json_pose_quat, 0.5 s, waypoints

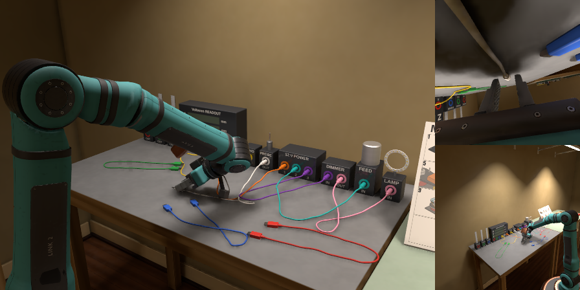R 539 243 22, -41 71 -57, -87 -49 0, 28. Camera 23 -783 561, 50 80 -34, 84 -54 -3
{"arm": {"position": [0.539, 0.243, 0.022], "rotation": [0.232, -0.766, 0.447, 0.401], "gripper": 0.028}}

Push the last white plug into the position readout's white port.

{"arm": {"position": [0.538, 0.244, 0.017], "rotation": [0.232, -0.766, 0.447, 0.400], "gripper": 0.000}}
